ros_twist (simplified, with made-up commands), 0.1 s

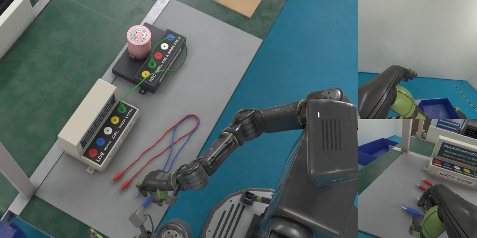R 436 156 21, 5 39 -92, 99 -13 0, 10, tips 17 29 106, 17 65 108, 7 43 75, -10 40 66, -21 39 60. L 453 445 465, 86 5 -51, 1 -100 -8, 96, tips 15 12 123, 21 -106 124, 4 -106 125, -13 -107 122, -28 -104 102. Base. Camera 216 529 1546, 15 -40 -90, -90 -42 3

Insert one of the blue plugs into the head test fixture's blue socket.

right_twist: {linear: {x: 0.017, y: 0.022, z: -0.051}, angular: {x: -0.04, y: -0.01, z: -0.03}}
right_gripper: {position: 0.011}
right_thumb: {thumb_x: 0.000, thumb_y: 0.000, thumb_z: 0.000}
right_index: {index_x: 0.000, index_y: 0.000, index_z: 0.000}
right_middle: {middle_x: 0.000, middle_y: 0.000, middle_z: 0.000}
right_ring: {ring_x: 0.000, ring_y: 0.000, ring_z: 0.000}
right_little: {little_x: 0.000, little_y: 0.000, little_z: 0.000}
left_twist: {linear: {x: 0.004, y: 0.003, z: -0.002}, angular: {x: 0.00, y: 0.00, z: 0.00}}
left_gripper: {position: 0.096}
left_thumb: {thumb_x: 0.000, thumb_y: 0.000, thumb_z: 0.000}
left_index: {index_x: 0.000, index_y: 0.000, index_z: 0.000}
left_middle: {middle_x: 0.000, middle_y: 0.000, middle_z: 0.000}
left_ring: {ring_x: 0.000, ring_y: 0.000, ring_z: 0.000}
left_little: {little_x: 0.000, little_y: 0.000, little_z: 0.000}
cmd_vel: {linear: {x: 0.000, y: 0.000}, angular: {z: 0.00}}
